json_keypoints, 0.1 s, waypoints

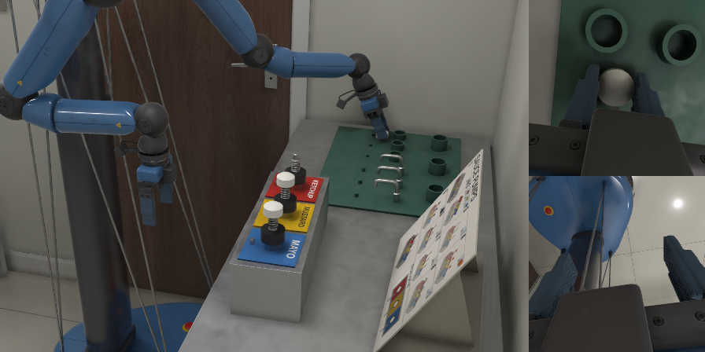R 162 -215 92, 0 0 -100, -1 -100 0, 94. L 615 484 32, 41 0 -91, -1 -100 0, 37. Base. Camera 736 -1519 925, -21 86 -47, 97 24 1
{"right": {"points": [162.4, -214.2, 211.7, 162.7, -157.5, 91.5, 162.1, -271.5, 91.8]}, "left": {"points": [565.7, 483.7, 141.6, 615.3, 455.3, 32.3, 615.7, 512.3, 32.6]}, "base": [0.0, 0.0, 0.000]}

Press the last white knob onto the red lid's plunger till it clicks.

{"right": {"points": [162.0, -214.9, 211.8, 162.4, -158.2, 91.7, 161.8, -272.2, 92.0]}, "left": {"points": [567.4, 481.3, 153.7, 615.5, 471.2, 43.7, 615.7, 491.2, 43.8]}, "base": [0.1, -0.4, 0.001]}
